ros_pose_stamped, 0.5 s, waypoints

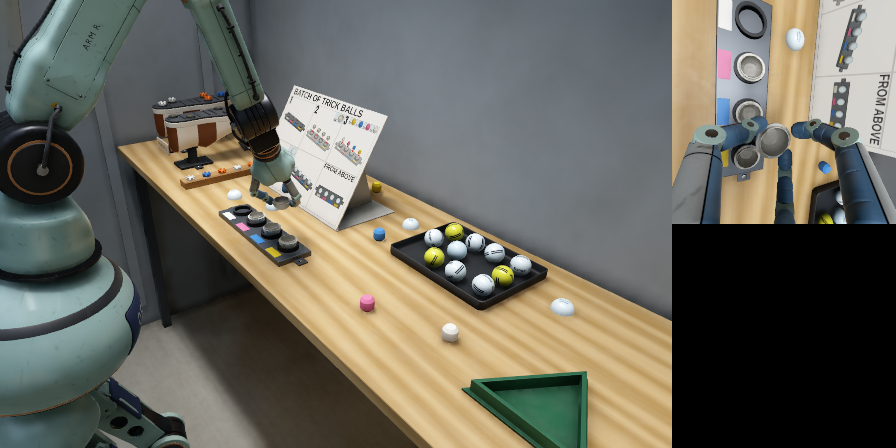R 406 213 114, 29 41 -87, 96 -16 25, 35, tips 0 -30 146, 15 9 143, -24 16 146. Base. Camera 147 -823 585, 31 83 -46, 94 -35 0
pose: {position: {x: 0.4065, y: 0.2135, z: 0.1143}, orientation: {x: -0.719, y: -0.645, z: -0.253, w: 0.055}}
gripper: {position: 0.0350}
thumb: {thumb_x: 0.0000, thumb_y: -0.0300, thumb_z: 0.1462}
index: {index_x: 0.0153, index_y: 0.0091, index_z: 0.1428}
middle: {middle_x: -0.0241, middle_y: 0.0156, middle_z: 0.1462}
base: {forward: 0.0000, left: 0.0000, turn_left: 0.000}

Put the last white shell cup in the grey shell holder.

pose: {position: {x: 0.3405, y: 0.3122, z: 0.0972}, orientation: {x: -0.626, y: -0.734, z: -0.250, w: 0.087}}
gripper: {position: 0.0206}
thumb: {thumb_x: 0.0000, thumb_y: -0.0217, thumb_z: 0.1440}
index: {index_x: 0.0152, index_y: 0.0091, index_z: 0.1429}
middle: {middle_x: -0.0181, middle_y: 0.0026, middle_z: 0.1422}
base: {forward: 0.0000, left: 0.0002, turn_left: 0.000}
